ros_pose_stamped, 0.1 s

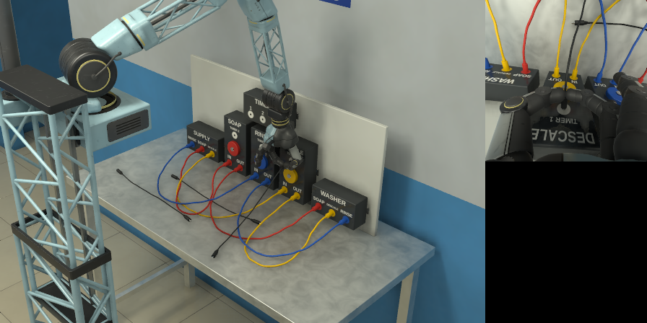R 699 -162 197, 16 1 -99, -9 100 0, 0, tips 0 -13 159, 30 94 176, 0 9 162, -30 95 176. Camera -898 -1565 1382, 62 62 -48, 71 -71 0
pose: {position: {x: 0.6993, y: -0.1622, z: 0.1975}, orientation: {x: -0.044, y: 0.996, z: 0.003, w: 0.078}}
gripper: {position: 0.0000}
thumb: {thumb_x: 0.0000, thumb_y: -0.0135, thumb_z: 0.1593}
index: {index_x: 0.0303, index_y: 0.0940, index_z: 0.1762}
middle: {middle_x: 0.0000, middle_y: 0.0086, middle_z: 0.1617}
ring: {ring_x: -0.0303, ring_y: 0.0950, ring_z: 0.1761}

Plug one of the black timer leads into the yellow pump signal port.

pose: {position: {x: 0.7027, y: -0.1608, z: 0.2042}, orientation: {x: -0.046, y: 0.995, z: 0.001, w: 0.087}}
gripper: {position: 0.0005}
thumb: {thumb_x: 0.0000, thumb_y: 0.0105, thumb_z: 0.1413}
index: {index_x: 0.0303, index_y: 0.0942, index_z: 0.1760}
middle: {middle_x: 0.0000, middle_y: -0.0264, middle_z: 0.1317}
ring: {ring_x: -0.0303, ring_y: 0.0940, ring_z: 0.1761}
